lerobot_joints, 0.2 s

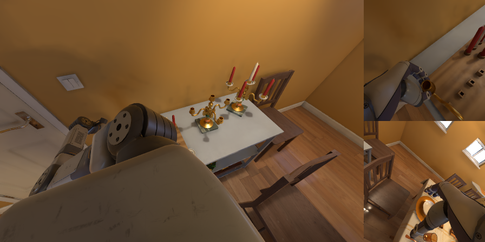R joints 56 77 -29 120 -105 86 -146, 487 -363 1316, 1 1 -100, 100 3 2, 96, tips 15 -12 123, 21 106 124, 4 106 125, -13 107 122, -28 104 102. L joints -55 10 77 74 87 -58 -22, -103 647 919, 28 -29 -92, -35 -92 18, 20, tips 13 -28 124, 24 -64 125, 6 -63 125, -10 -42 56, -22 -41 51. Torso joints 894. Base. Head 66 50. Camera 81 71 1601, 26 59 -77, 92 -40 0
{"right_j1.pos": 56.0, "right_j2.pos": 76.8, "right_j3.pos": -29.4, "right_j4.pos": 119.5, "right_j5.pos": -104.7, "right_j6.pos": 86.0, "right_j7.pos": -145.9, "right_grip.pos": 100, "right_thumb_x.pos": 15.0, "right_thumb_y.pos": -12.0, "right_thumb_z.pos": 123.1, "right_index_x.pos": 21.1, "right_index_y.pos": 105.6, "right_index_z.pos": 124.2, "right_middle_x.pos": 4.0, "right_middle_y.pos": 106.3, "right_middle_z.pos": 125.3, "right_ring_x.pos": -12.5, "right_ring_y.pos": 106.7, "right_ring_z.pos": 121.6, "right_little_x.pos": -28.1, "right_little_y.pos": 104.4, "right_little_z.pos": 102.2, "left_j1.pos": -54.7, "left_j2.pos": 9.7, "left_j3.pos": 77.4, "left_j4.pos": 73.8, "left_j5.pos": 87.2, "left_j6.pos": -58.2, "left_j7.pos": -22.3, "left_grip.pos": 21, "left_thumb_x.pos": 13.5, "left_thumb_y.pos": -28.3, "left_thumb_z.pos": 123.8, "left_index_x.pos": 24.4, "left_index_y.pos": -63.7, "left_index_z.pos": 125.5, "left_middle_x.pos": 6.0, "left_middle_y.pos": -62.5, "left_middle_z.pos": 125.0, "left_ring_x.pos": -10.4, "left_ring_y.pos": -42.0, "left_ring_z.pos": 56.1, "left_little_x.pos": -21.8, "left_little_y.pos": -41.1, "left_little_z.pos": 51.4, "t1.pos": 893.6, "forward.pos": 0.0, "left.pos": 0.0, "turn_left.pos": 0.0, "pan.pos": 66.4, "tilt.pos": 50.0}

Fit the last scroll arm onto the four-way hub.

{"right_j1.pos": 55.9, "right_j2.pos": 76.8, "right_j3.pos": -29.4, "right_j4.pos": 119.4, "right_j5.pos": -104.8, "right_j6.pos": 85.9, "right_j7.pos": -146.0, "right_grip.pos": 100, "right_thumb_x.pos": 14.9, "right_thumb_y.pos": -12.0, "right_thumb_z.pos": 123.1, "right_index_x.pos": 21.1, "right_index_y.pos": 105.6, "right_index_z.pos": 124.3, "right_middle_x.pos": 3.9, "right_middle_y.pos": 106.3, "right_middle_z.pos": 125.3, "right_ring_x.pos": -12.6, "right_ring_y.pos": 106.7, "right_ring_z.pos": 121.6, "right_little_x.pos": -28.2, "right_little_y.pos": 104.3, "right_little_z.pos": 102.2, "left_j1.pos": -55.2, "left_j2.pos": 9.9, "left_j3.pos": 76.4, "left_j4.pos": 78.2, "left_j5.pos": 85.3, "left_j6.pos": -57.9, "left_j7.pos": -17.5, "left_grip.pos": 5, "left_thumb_x.pos": 20.4, "left_thumb_y.pos": -65.8, "left_thumb_z.pos": 105.9, "left_index_x.pos": 20.3, "left_index_y.pos": -42.6, "left_index_z.pos": 116.5, "left_middle_x.pos": 5.2, "left_middle_y.pos": -44.5, "left_middle_z.pos": 116.0, "left_ring_x.pos": -10.6, "left_ring_y.pos": -42.2, "left_ring_z.pos": 55.7, "left_little_x.pos": -21.3, "left_little_y.pos": -41.1, "left_little_z.pos": 51.5, "t1.pos": 893.7, "forward.pos": 0.0, "left.pos": 0.0, "turn_left.pos": 0.0, "pan.pos": 66.3, "tilt.pos": 50.0}
